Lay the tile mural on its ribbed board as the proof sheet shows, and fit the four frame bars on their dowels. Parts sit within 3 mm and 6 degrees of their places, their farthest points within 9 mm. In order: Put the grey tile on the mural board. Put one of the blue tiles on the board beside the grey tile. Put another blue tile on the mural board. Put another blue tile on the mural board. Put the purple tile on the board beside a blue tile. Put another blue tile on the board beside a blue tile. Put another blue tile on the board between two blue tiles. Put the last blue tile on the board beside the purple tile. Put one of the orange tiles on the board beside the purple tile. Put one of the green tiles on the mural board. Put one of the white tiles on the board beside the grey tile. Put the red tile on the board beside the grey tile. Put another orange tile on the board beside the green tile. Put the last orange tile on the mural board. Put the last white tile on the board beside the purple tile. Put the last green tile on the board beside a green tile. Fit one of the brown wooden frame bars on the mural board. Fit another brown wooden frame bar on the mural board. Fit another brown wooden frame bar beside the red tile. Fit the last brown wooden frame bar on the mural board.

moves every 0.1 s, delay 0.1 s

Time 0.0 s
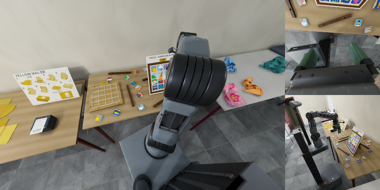C553 R550600366499600500587501549094e526535286

hold
R500497500
R500490500e500491500
R500483500e500482500
R500481500e500479501
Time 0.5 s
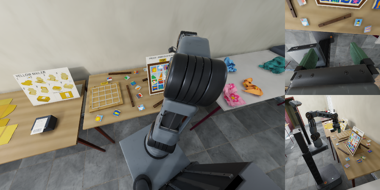C553 R550600366499600500587501549094e526536286

R500486500e500484501
hold
hold
hold
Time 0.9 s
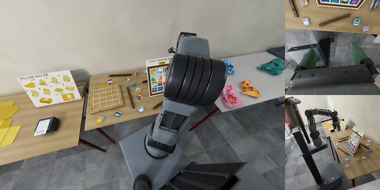C553 R550601366499600500587501549094e526535286

hold
hold
R499507501
R497516501500500499500
R489529504
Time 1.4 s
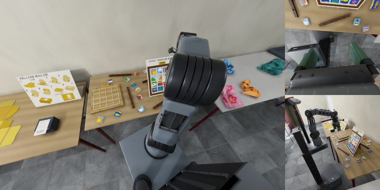C553 R549601366499600500587501549094e526535286

R481539507500499499500
R473547509500498500500
R468549511500498500500
R465548512500498500500
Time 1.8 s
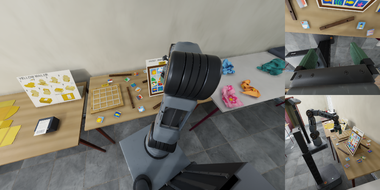C553 R542617369500600500587500550094e526536291

R464543512
R467533510501499501500
R471522509501498501500
R480510507
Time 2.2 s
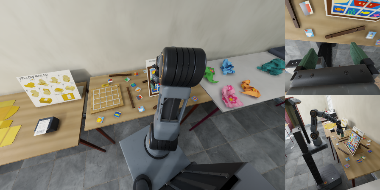C553 R526636373500600500585500552094e523539303

R489503504
hold
hold
R500499501
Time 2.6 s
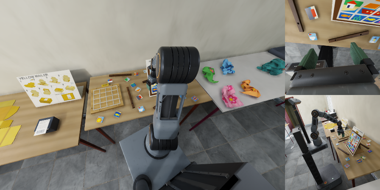C553 R522638375500600500585500553094e523540304

hold
hold
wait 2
R499508500
R496517501
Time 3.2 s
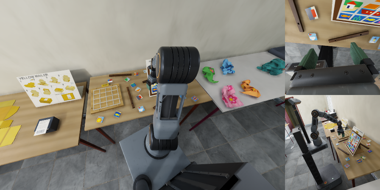C553 R522638375500600500585500553094e523540304

R488530504
R479540507500499500468
R469548509
R463551511500499500500
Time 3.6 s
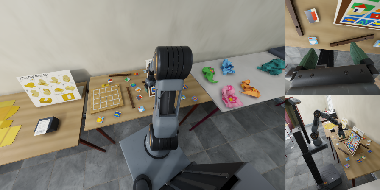C553 R517649376500600500585500553094e521543313

R461551512
R461548512
R463538510501499501500
R468527509
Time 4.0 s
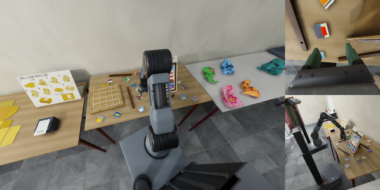C553 R501671380501600499584500554065e512555328

R478515507
R488507504500499500500
R495502501
hold
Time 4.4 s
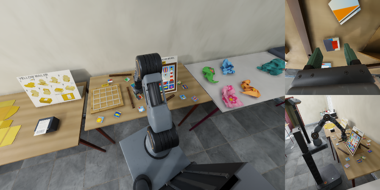C553 R491679383500600500583500555062e506561333

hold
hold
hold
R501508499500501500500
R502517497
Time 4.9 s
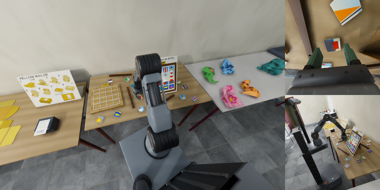C553 R491680383500600500583500555062e506562334

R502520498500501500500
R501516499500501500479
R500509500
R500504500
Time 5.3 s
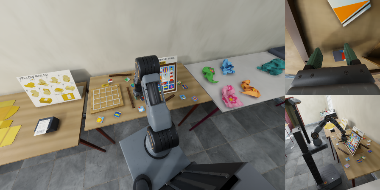C553 R491686382500600500584500554062e505566337

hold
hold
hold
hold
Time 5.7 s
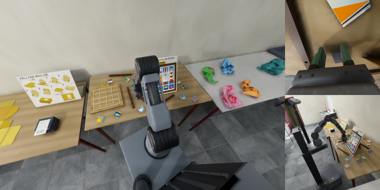C553 R491687383501600500584499554041e505566337

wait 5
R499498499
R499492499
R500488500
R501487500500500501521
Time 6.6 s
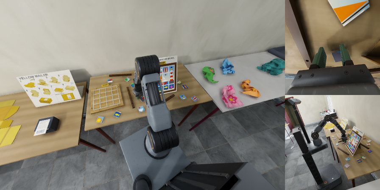C553 R491684382500600500584500554041e505565336

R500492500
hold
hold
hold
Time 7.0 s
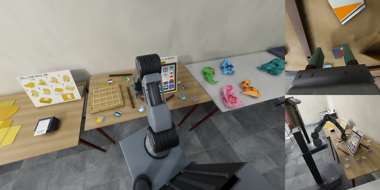C553 R491682382500600500584500554062e506563334

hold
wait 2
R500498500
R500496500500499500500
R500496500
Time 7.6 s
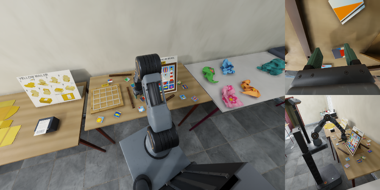C553 R491681382500600500584500554062e506562334

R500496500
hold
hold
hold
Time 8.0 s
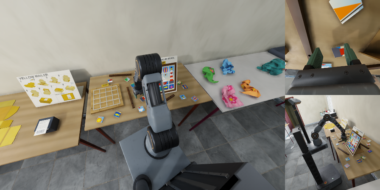C553 R491680382500600500584500555062e506561334

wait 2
R508500496500497500500
R517501492500494500500
R521501490500493500500
R519501490500494500500
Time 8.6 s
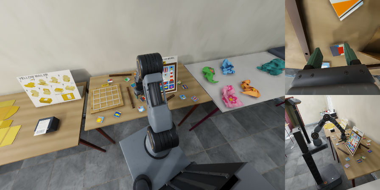C553 R495680381500600500581500558062e508561333

R512501493
R504500498500499499500
hold
hold
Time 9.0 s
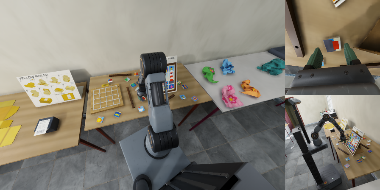C553 R500680378500600500578500563062e510559332

hold
R501508501
R501515502500499500500
R501517502
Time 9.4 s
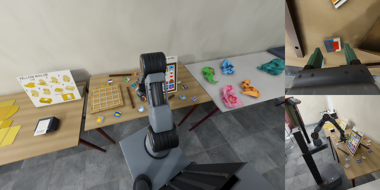C553 R500681378500600500578500563062e510560333

R500514501500500500479
R500509500
R500504500
hold
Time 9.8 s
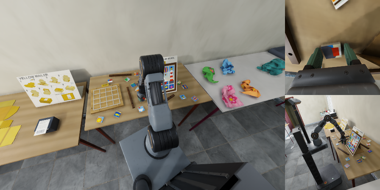C553 R500688379500600500578500563058e510564337

hold
hold
hold
hold
R498494500500499500504
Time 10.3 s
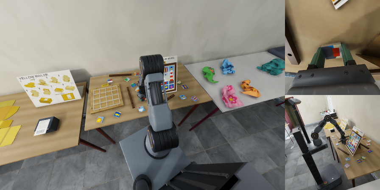C553 R500688379500600500578500563048e510564337

R495486500500497500500
R483478499500489500500
R469474500500481500500
R455477500500474500500
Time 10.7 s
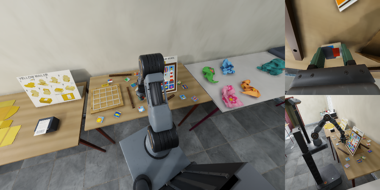C553 R495681378500600500570500571048e507560332

R447483500500469500500
R444491500499466500500
R444497500499465501500
R444501500500466501500
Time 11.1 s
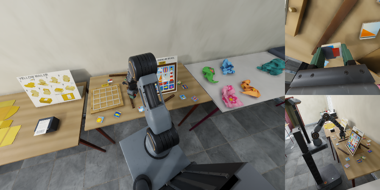C553 R476675378501600500537500593048e499560329

R444503500500467500500
R447505500500468500500
R454506500500472501500
R469506500500481501500
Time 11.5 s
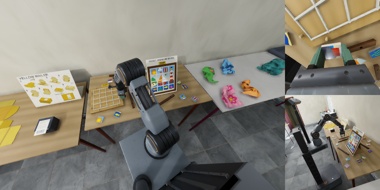C553 R452676378501600500488500599048e487566328

R483504500500490500500
R494502500500496500500
hold
hold
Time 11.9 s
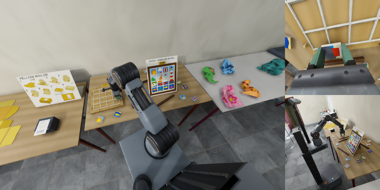C553 R443678377500600500469500595048e482570329

hold
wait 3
R492500504
R483500507
R479500508
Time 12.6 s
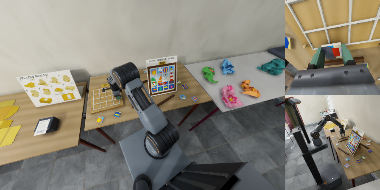C553 R442678378500600500470500595048e482571329

R481500507500501500500
R489499505
hold
R500500500
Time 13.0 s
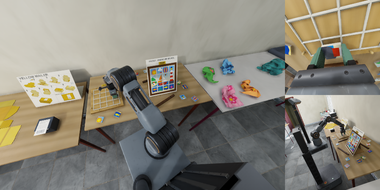C553 R435678381500600500470501595048e478576330

hold
hold
R500505499
R501509499
R501511499
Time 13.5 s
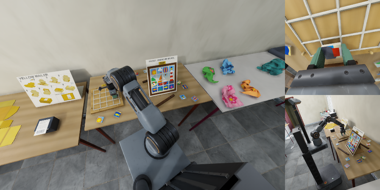C553 R435680381500600500470500595048e478577330

R500509500
R500506500
R500503500500500500510
R500501500500500500506
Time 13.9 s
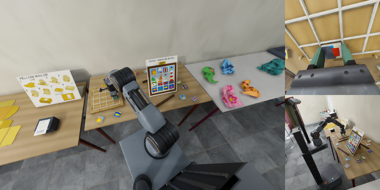C553 R435683381500600500470500595048e477579331

hold
hold
hold
hold
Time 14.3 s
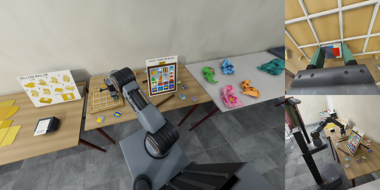C553 R435683381500600500470500596054e477579331

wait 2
R500496500
R500492499
R501488492501503500500
R503486482500506500508
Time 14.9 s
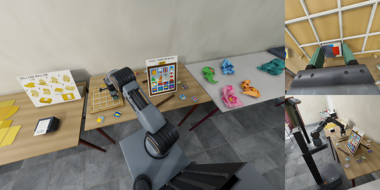C553 R435681380500600500470500596054e478578330

R505486465500512501500
R507490450500518500500
R508495440500522500500
R508499438500523500500
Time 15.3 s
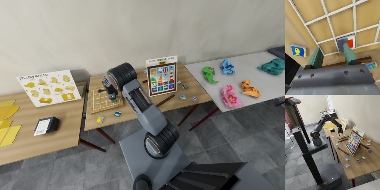C553 R437676367500600500487500599062e479567323

R509500437499524500500
R509500437499524500500
R508501440500522500500
R507501447500519500500
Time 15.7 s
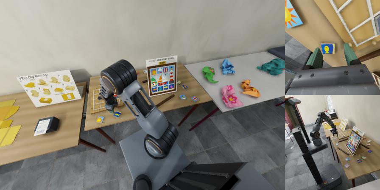C553 R441676340500600500522500598062e480556310

R504500464499513500500
R502500481499507500500
R501501493499503500500
R500500498
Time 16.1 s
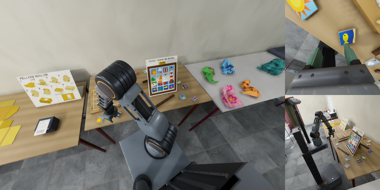C553 R444676324500600500541500591062e480552302

hold
hold
hold
B500500496
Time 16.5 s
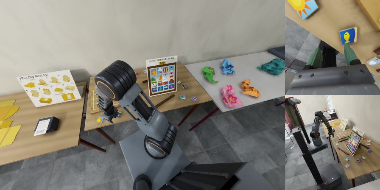C553 R444676324500600500542500591062e481552302

B500500489
B501500480
B501500472
B501500465
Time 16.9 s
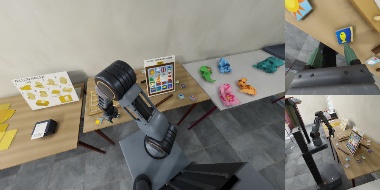C553 R444676324500600500542500591062e481552302

R501500501 B501500458
B502500452
B502500446
B502500440
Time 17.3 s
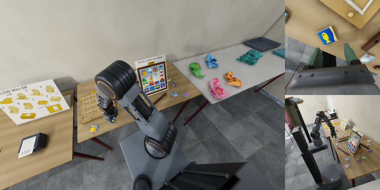C553 R444676324500600500542500591062e480552301

B502500434
B502500429
B503500425
B503500421
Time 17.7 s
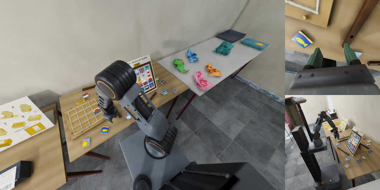C553 R444676324500600500542500591062e480552301

B503500418
B502500416
B503500414
B503500413
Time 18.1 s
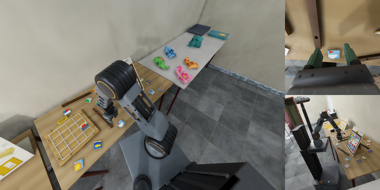C553 R444676324500600500542500591062e479552301

R500500501 B503500413
B503500414
R501500500 B503500416
B503500419
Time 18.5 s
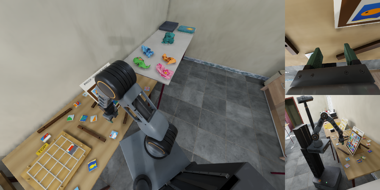C553 R444676324500600500542500591062e479552301

B503500422
B502500425
B502500429
B502500434
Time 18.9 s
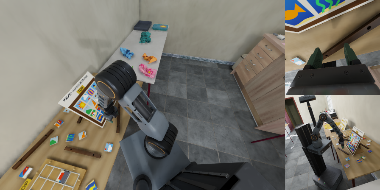C553 R444676324500600500542500591062e480552301

B502500440
B502500446
R500500499 B502500453
B502500460
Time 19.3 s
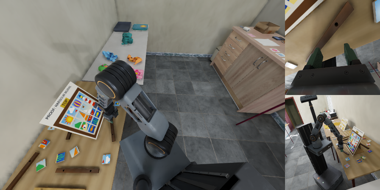C553 R444676324500600500542500591062e481552302

B501500468
B501500475
B501500483
R499499499 B501500490
